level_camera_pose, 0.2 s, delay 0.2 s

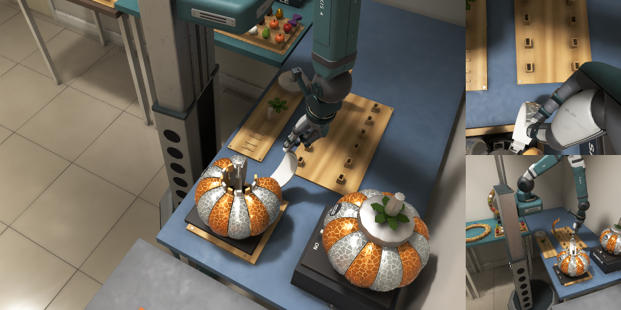R 142 784 634, -63 77 -8, 72 62 30, 0, tips 15 39 124, 16 55 126, 6 45 63. Base. Camera 978, 0 79 61, 100 0 0
R536696409437577492572562530000t500500500i500500500m500500500 B500500500

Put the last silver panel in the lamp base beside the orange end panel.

R535697407436576494572563530000t501510497i502489496
